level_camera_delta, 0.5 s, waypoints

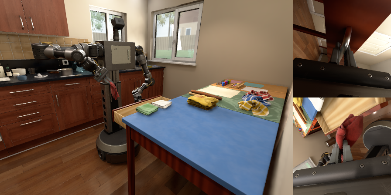R -275 248 1050, 63 71 31, -64 70 -31, 7. L -49 509 1255, 25 10 -96, 6 -99 -8, 12. Base. Camera 1266, 1 33 94, 100 -2 0

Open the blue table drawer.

R500500500500500500493 L489499511501500499488
